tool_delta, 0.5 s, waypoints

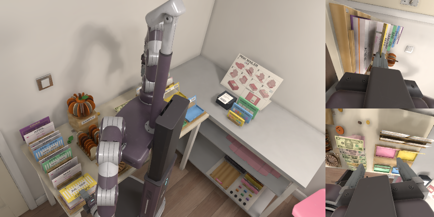R 38 1062 1366, 0 100 0, 44 0 90, 94. L -244 1330 634, -69 20 70, -14 -98 15, 2. Base. Camera 1434, 9 71 70, 99 -13 0

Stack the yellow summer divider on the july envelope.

R500500500 L500487503500500500498 B500500500
